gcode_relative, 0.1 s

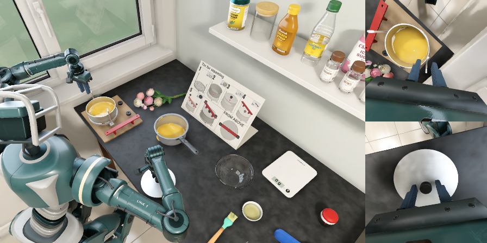R 246 -348 25, 0 0 -100, 44 90 0, 46. L 500 187 181, 0 -3 -100, 2 100 -3, 27. Base. Camera -265 -668 1091, 62 24 -75, 37 -93 1

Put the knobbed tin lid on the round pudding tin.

T1 G91 G1 X-0.1 Y-0.1 Z-0.5 A0.0 B0.0 C0.0 S6.3
